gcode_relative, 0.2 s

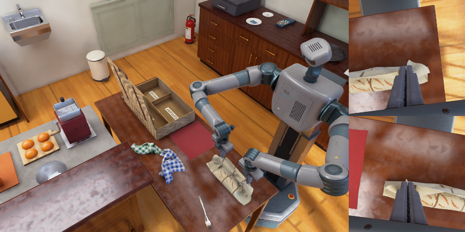R 508 -108 133, -17 0 -99, 0 100 0, 2. L 510 104 134, -17 0 -99, 0 100 0, 2. Base. Camera 1257 481 1403, -39 -58 -71, -82 58 -1

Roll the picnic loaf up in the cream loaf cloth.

T1 G91 G1 X-0.1 Y-0.3 Z0.5 A0.0 B0.0 C0.0 S0.0
T2 G91 G1 X-0.3 Y0.0 Z0.2 A0.0 B0.0 C0.0 S0.0
